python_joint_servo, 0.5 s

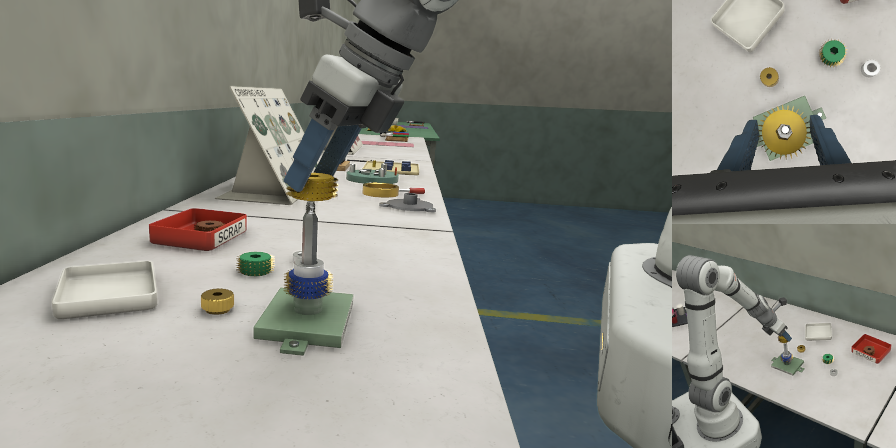R joints -25 6 137 -46 15 -114, 467 147 171, 47 2 -88, 3 -100 0, 52. Torso joints 478. Camera 196 607 254, 45 -86 -25, -88 -47 4
arm.servo_j([-0.443, 0.112, 2.388, -0.796, 0.261, -1.998])
arm.gripper.move(0.052)
torso.move(0.478)

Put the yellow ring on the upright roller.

arm.servo_j([-0.441, 0.166, 2.405, -1.024, 0.216, -1.764])
arm.gripper.move(0.049)
